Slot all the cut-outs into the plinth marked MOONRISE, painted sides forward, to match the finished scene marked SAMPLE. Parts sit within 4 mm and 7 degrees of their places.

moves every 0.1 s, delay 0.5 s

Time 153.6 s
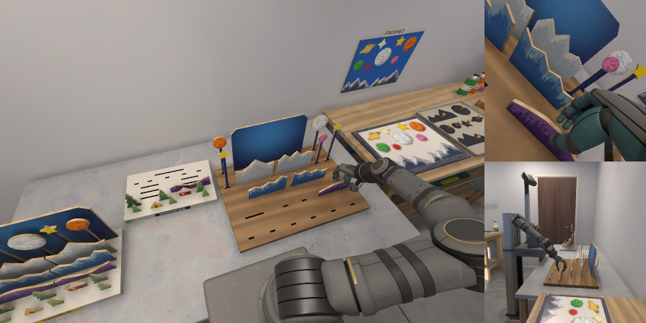C549 R591671372499600500469500595017t513524605i518555606m504554606e588588280 E482549

Rt500507499i500492499
Rt500507499i500492499m500494499
Rt500505500i500493500m500494500
Rt499500500i500499500m500495500
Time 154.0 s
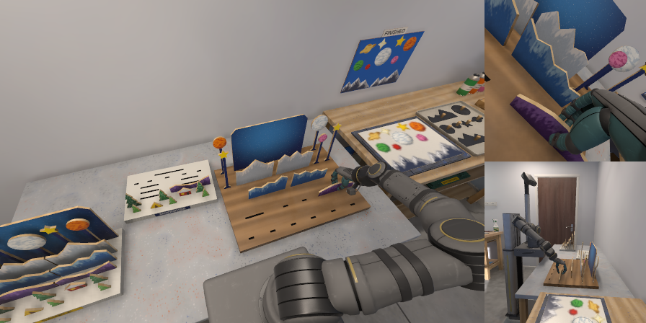C549 R591674372499600500469499595017t513524605i518555606m504554606e588590281 E482549

Rt500504498i499497498m500500499
Rt501510496i499495497m500500498
Rt501511496
Rt501509497i500494498m500498499
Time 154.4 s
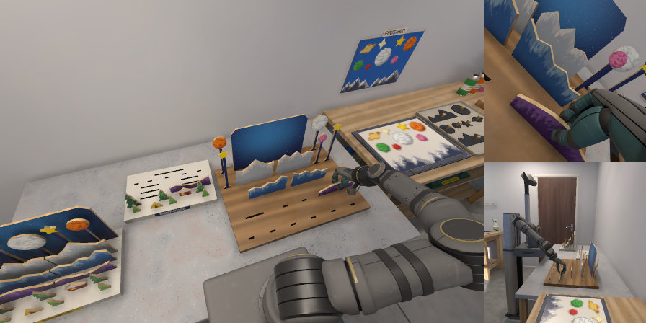C549 R591674372499600500469499595004t513531605i518547606m504548605e588590281 E482549

Rm500497499
hold
R500498501
R500491501
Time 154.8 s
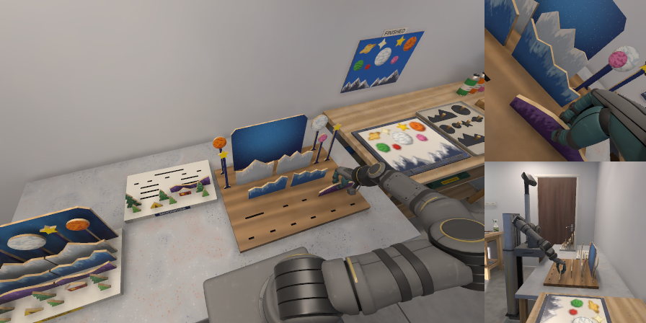C549 R591674372499600500469499595003t513531605i518546605m504547605e588590281 E482549

R498483501
R490477502
R480473504
R467467507
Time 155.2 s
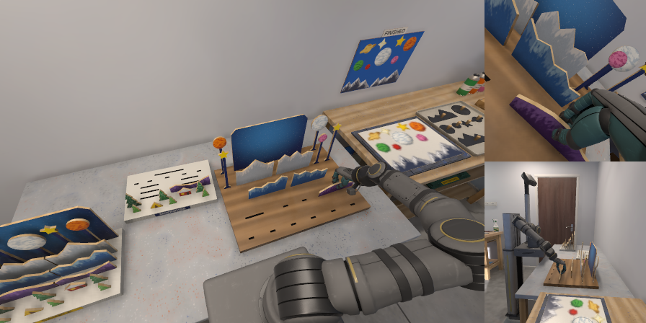C549 R591674372499600500469499595002t513532604i518546606m503547605e588590281 E482549

R457462509
R450459511
R448459511
R447461513
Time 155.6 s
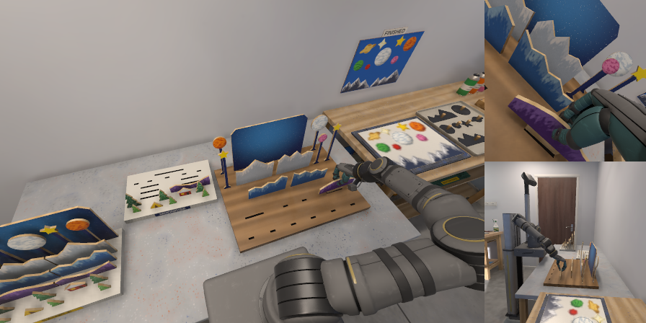C549 R589668373499600500469499595002t513532604i518546605m503547605e587587280 E482549

R446464515
R444469517500501500500
R442474519
R440480521
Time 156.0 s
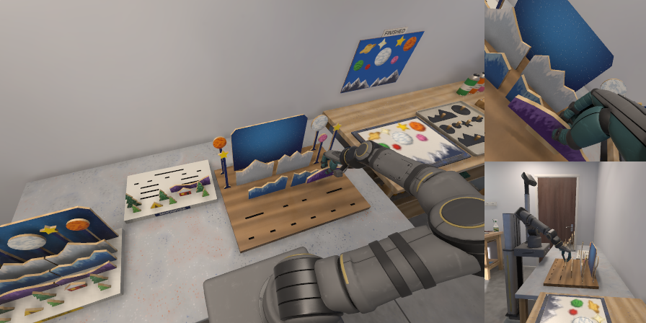C549 R573654376500600500469500595002t513532604i518546605m503547605e580574282 E482549

R439484522e469488523
R439488522500501501500e469492523
R438489520e468493523
R437490516500501500500e466494520
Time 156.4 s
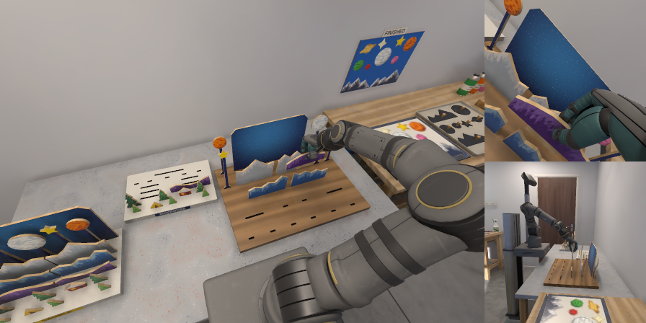C549 R553641382500600500470500595002t513532604i518546605m503547605e568563286 E482549

R436490512
R435491506501501500500
R434491501
R434494495500501500500
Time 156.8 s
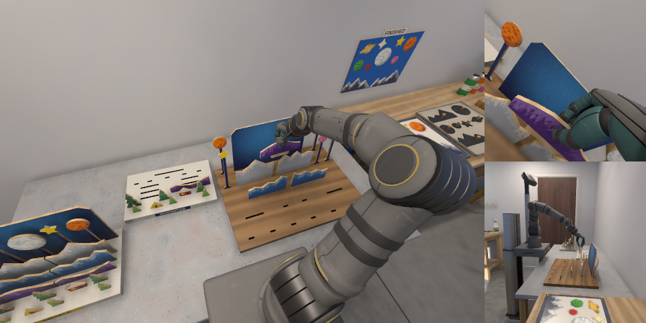C549 R530635389500600500471500596002t513532604i518546605m503547605e556557294 E482549

R435498490500501500500
R436504486
R437508483
R438513481e473506509
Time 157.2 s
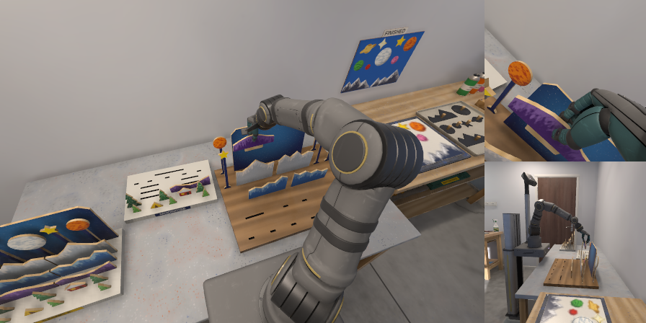C549 R506632393500600500472500596002t513532604i518546605m503547605e543555301 E482549

R439516481500501501500e473508511
R440519481
R440521481
R441522481
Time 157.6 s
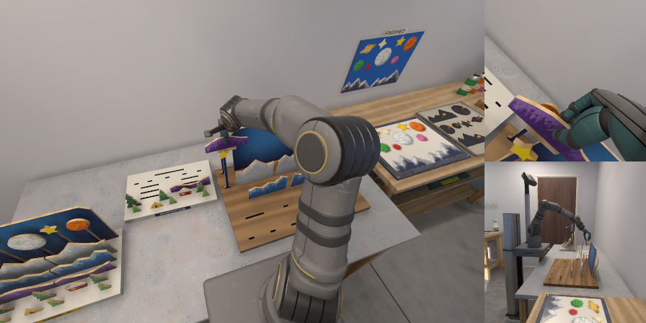C549 R482632390500600500473500596002t513532604i518546605m503547605e531554303 E482549

R441523482
R442524482
R442525481
R443526480e462530509
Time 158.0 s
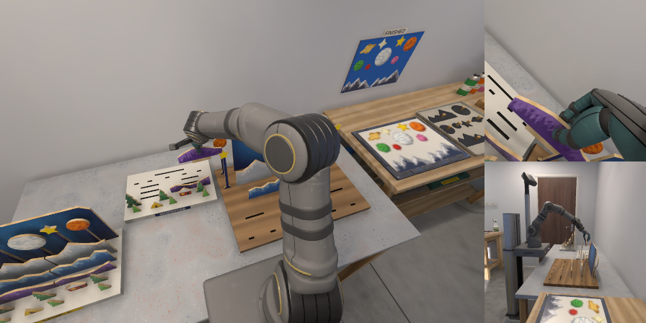C549 R459638383499600500474500597002t513532604i518546605m503547605e520557307 E482549

R444526479
R448529479
R452531480
R466531486
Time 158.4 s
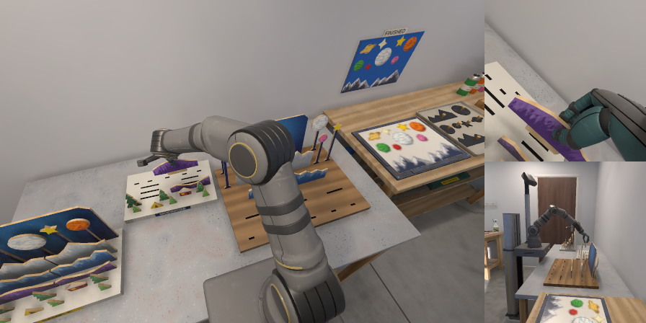C549 R437647376500600500474500597002t513532604i518546605m503547605e507564312 E482549

R481527492
R493516497
hold
hold
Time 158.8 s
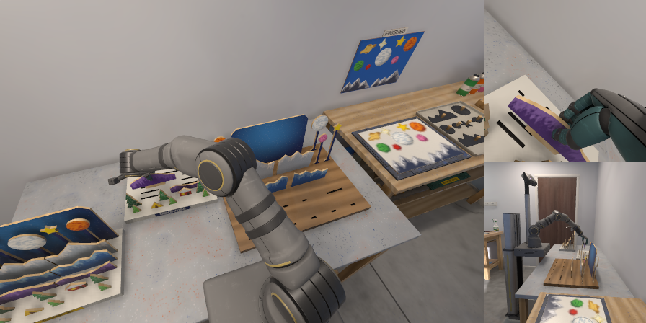C549 R416658368500600500474500597002t513532604i518546605m503547605e492576314 E482549

R501500500500500500500
hold
R502500500
R503501501501501500500
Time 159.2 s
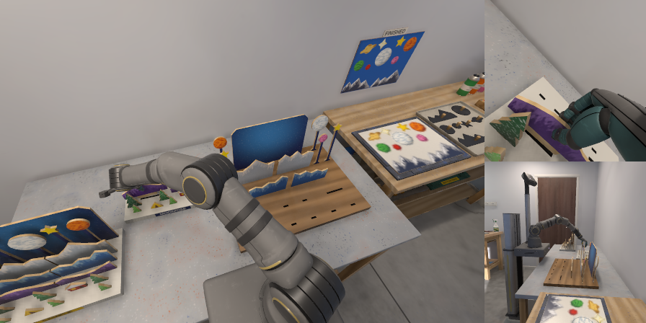C549 R409667365499600500474500597002t513532604i518546605m503547605e484586313 E482549

R504503501502502501500
R504505500503503502500
R503505500503503502500
R503505500
R502505501501501500500
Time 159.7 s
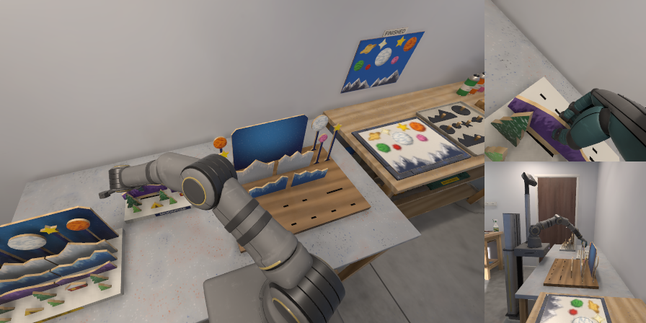C549 R409667365500600501474499597002t513532604i518546605m503547605e484586313 E482549

R502505501
R501506501
R501506500
R501507500
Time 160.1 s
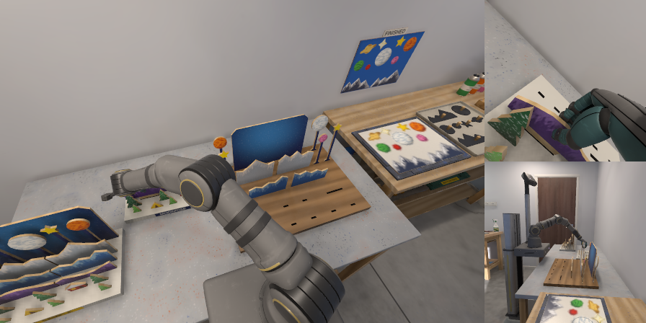C549 R410669365498600504477496597002t513532604i518546605m503547605e483585312 E482549

R502498501
R502495501
hold
hold
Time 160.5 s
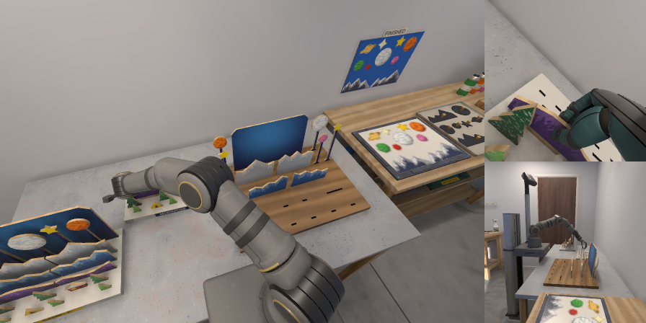C549 R410671366498600505478495597002t513532604i518546605m503547605e482586312 E482549

hold
hold
R501498500
R501497500
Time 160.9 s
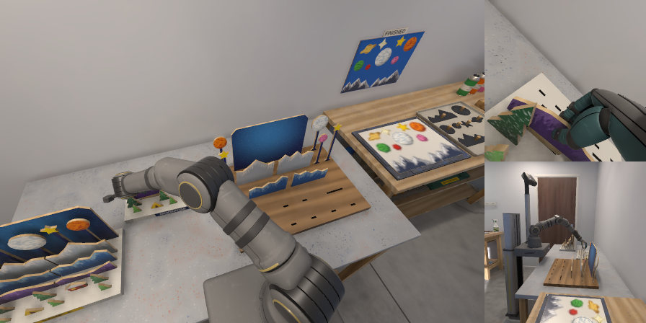C549 R410671366498600505478495597002t513532604i519546606m503547605e482586312 E482549

R502496500499500503500
R503496500498500508500
R504498501498500509500
R503502501
R501504501499500502500
R501506500
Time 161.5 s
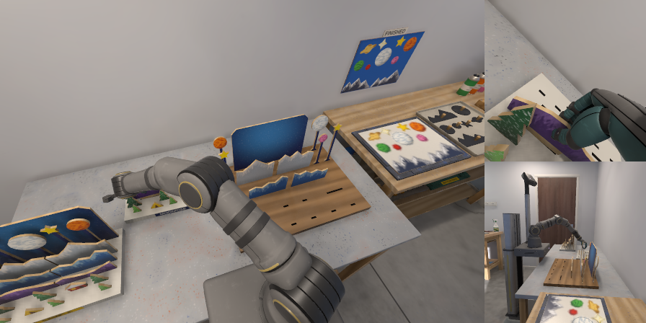C549 R410670366498600505478495597002t513532604i519546606m503547605e482586312 E482549

R501506500
R501506500
R500498500
hold
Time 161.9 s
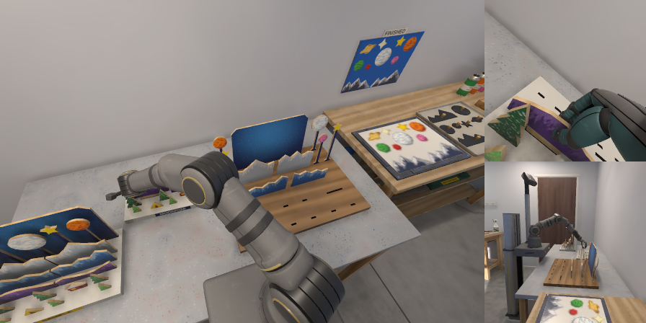C549 R410670366490599503478495598002t513532604i519546606m503547605e484583312 E482549

hold
hold
hold
hold
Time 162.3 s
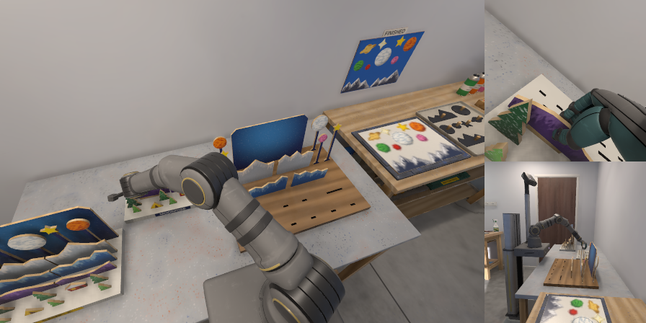C549 R410672366489599502479495598002t512532604i518546605m503547605e484584312 E482549

R501500500
R500502501500500499500
R500505501501500497500
R499506500501500496500t502507498i499493498m500496498
R499507499
R501499500500500501500
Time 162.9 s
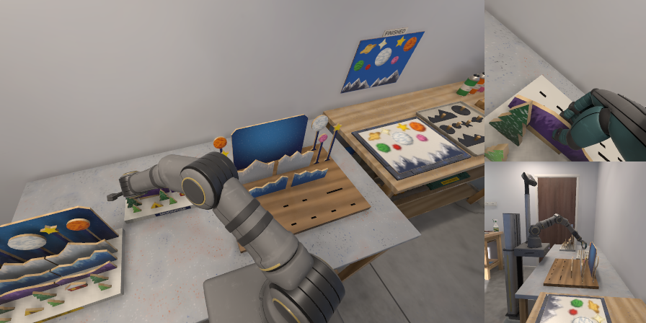C549 R410671366489599502478496598002t513532604i518546606m503547605e484584312 E482549

hold
R501497501
hold
hold
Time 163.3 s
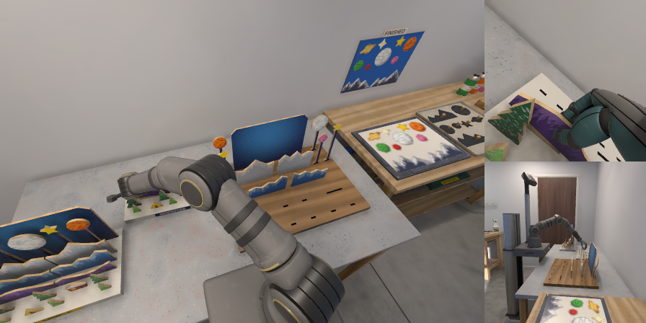C549 R410673366493600503478495598002t512532604i518545606m503547605e483585312 E482549

R501499500
hold
R500501500500499498500
R499504499500499496500
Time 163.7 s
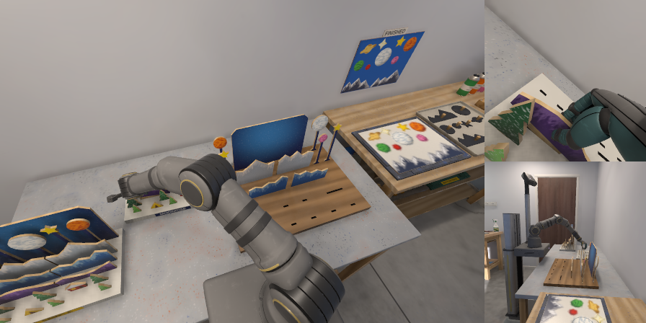C549 R410672366491600503478495598002t513531605i518545606m503546605e483585312 E482549

R498506499501498494500
R497506499501498493500
R498507499501499494500
Rt502509497m501498499
hold
